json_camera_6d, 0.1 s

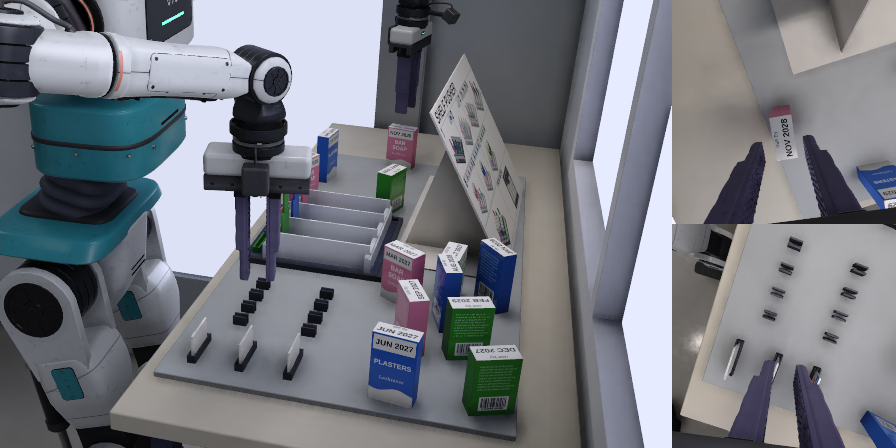R -102 59 1066, -4 90 43, 100 5 1, 22. L 146 -251 1710, -4 91 42, -41 37 -84, 42. Base. Camera 632, 5 -91 -42
{"right": {"position": [-0.102, 0.059, 1.066], "rotation": [0.015, -0.429, 0.903, 0.999, 0.047, 0.006], "gripper": 0.022}, "left": {"position": [0.146, -0.251, 1.710], "rotation": [0.912, 0.207, -0.354, -0.408, 0.366, -0.837], "gripper": 0.042}, "base": [0.000, 0.000, 0.000]}

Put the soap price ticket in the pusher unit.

{"right": {"position": [-0.112, 0.071, 1.037], "rotation": [0.196, -0.402, 0.894, 0.979, 0.127, -0.158], "gripper": 0.022}, "left": {"position": [0.146, -0.251, 1.711], "rotation": [0.912, 0.208, -0.353, -0.408, 0.367, -0.836], "gripper": 0.042}, "base": [0.000, 0.000, 0.000]}
